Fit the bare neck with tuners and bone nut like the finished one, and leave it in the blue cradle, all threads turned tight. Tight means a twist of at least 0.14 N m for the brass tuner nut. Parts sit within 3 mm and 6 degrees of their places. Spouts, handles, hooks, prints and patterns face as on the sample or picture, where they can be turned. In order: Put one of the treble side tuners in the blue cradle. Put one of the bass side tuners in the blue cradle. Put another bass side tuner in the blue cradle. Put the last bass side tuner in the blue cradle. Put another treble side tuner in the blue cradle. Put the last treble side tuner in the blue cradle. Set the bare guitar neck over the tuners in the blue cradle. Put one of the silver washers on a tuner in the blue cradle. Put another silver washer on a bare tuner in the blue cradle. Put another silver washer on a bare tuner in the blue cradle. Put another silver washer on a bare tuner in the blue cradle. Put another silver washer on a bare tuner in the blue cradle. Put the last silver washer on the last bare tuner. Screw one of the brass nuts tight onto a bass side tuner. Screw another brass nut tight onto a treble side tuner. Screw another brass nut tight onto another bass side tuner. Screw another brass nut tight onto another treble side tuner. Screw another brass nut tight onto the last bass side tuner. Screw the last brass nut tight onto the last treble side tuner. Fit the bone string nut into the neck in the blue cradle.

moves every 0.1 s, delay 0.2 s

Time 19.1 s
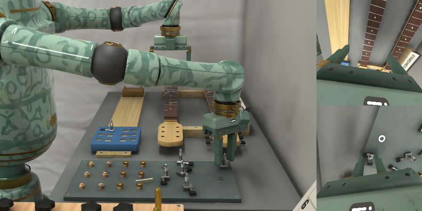C517 R539615498500600500415500447030e471545478 L509581610500600500600500496110e459538661

hold
R499499500
hold
hold
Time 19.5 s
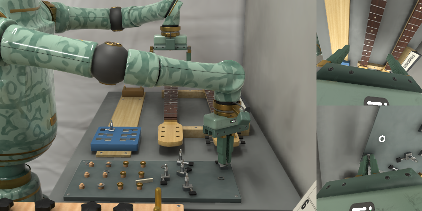C517 R539615498500600500415500447008e471546479 L509581610500600500600500496110e459538661

R499490500
R499481500
R500476499
R500477500500504500500
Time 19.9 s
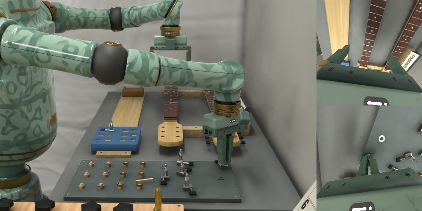C517 R539614498500600500415500447008e471545478 L509581610500600500600500496110e459538661

R499485500500523500500
R499494500500544500500
R499500500501556500500
R498499502501555500500e499507497
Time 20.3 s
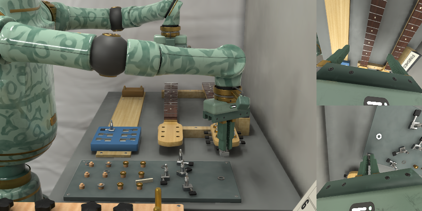C517 R539605498500600500409500459008e471540475 L509581610500600500600500496110e459538661

R487496512500540500500
R474493522499524500500
R463491530500516499500
R458491534501516500500
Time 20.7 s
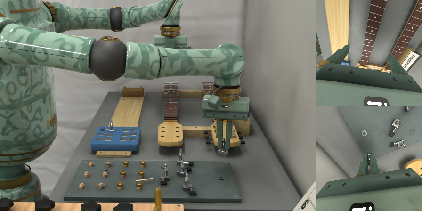C517 R537605500500600500404499529008e471542473 L509581610500600500600500496110e459538661

R457492535500517501500
R457493536500517501500
R457494537500516501500
R457496537501516501500
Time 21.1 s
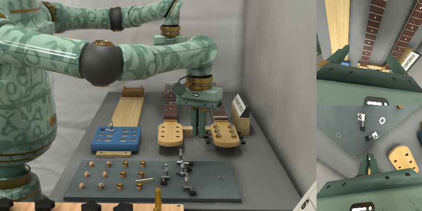C517 R522601513501600500414501551008e468543464 L509581610500600500600500496110e459538661

R457497537501517501500e500512509
R456498536500517500500e501514513
R457497536500517500500
R457497537500517500500
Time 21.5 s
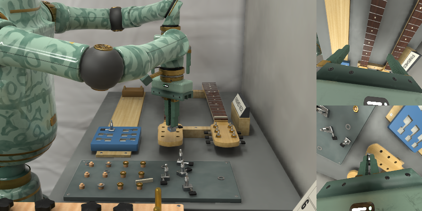C517 R504600528500600500428500570008e468546465 L509581610500600500600500496110e459538661

R457497537500516501500e505503523
R457499536500516501500e505501526
R460503533501516500500e503503525
R465509529501514500500e501507524
